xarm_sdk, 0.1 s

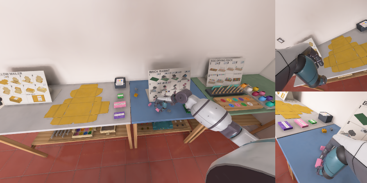R 571 -351 49, -7 25 -97, 96 29 0, 14, tips 21 33 153, 23 80 155, 9 56 79. L 589 478 394, 1 0 -100, -100 0 -1, 36, tips 21 -30 154, 30 -86 154, 5 -87 154. Base. Camera 169 -27 711, 69 -23 -69, -32 -95 0
right.set_servo_cartesian([571.5, -350.6, 49.0, 180.0, -14.8, 106.6])
right.set_gripper_position(102)
right.move_thumb(21.4, 33.3, 153.0)
right.move_index(23.4, 79.8, 154.5)
right.move_middle(9.0, 56.0, 78.5)
left.set_servo_cartesian([589.0, 478.1, 393.6, -179.5, -0.1, -89.8])
left.set_gripper_position(255)
left.move_thumb(20.7, -30.2, 153.6)
left.move_index(29.9, -86.0, 154.3)
left.move_middle(5.4, -86.6, 154.2)
base.move(0.0, 0.0, 0.0)

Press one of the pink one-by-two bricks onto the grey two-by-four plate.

right.set_servo_cartesian([570.6, -348.8, 53.5, 180.1, -5.5, 110.6])
right.set_gripper_position(0)
right.move_thumb(22.4, 45.3, 149.9)
right.move_index(24.4, 68.8, 151.5)
right.move_middle(9.0, 55.2, 79.2)
left.set_servo_cartesian([588.9, 477.9, 393.8, -179.5, -0.2, -89.8])
left.move_thumb(20.8, -30.2, 153.7)
left.move_index(29.9, -86.8, 154.3)
